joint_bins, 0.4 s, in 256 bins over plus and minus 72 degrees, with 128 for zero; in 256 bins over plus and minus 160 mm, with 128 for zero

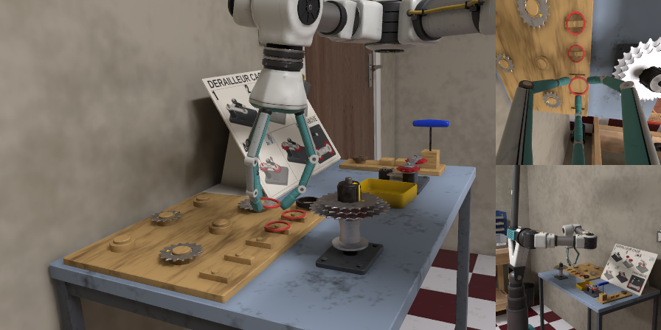R joints 93 38 -83 116 -98 91 107, 473 -49 90, 16 6 -99, -85 51 -11, 39, tips 0 -26 199, 23 13 199, -22 13 199. Torso joints 291. Camera 110 588 322, 51 -83 -23, -86 -51 -7

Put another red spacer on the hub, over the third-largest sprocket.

136 133 134 144 144 135 143 36 128 128 128 128 128 128 128 128 128 129
